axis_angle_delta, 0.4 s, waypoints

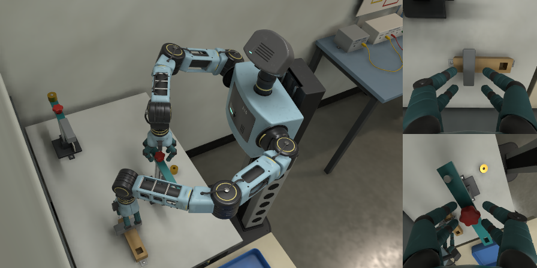R 445 64 1047, -4 0 -100, -97 24 4, 43, tips 18 -30 131, 19 30 131, -19 29 131, -19 -30 131. L 593 204 911, 0 0 -100, -19 98 0, 43, tips 19 30 131, 19 -30 131, -19 -30 131, -19 30 131. Base. Camera 698 829 2125, -30 -58 -76, -94 33 12

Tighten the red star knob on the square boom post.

right position: -0.1 0.0 -0.1; rotation: 0.04 0.00 1.00 38.8; gripper: 4.3; thumb: 0.0 -0.1 0.0; index: 0.0 0.0 0.0; middle: 0.0 0.1 0.0; ring: 0.0 0.0 0.0
left position: 0.0 0.0 0.0; rotation: -0.33 -0.37 -0.87 0.3; gripper: 4.3; thumb: 0.0 0.0 0.0; index: 0.0 0.0 0.0; middle: 0.0 -0.1 0.0; ring: 0.0 0.1 0.0
base: 0.0 0.0 0.0
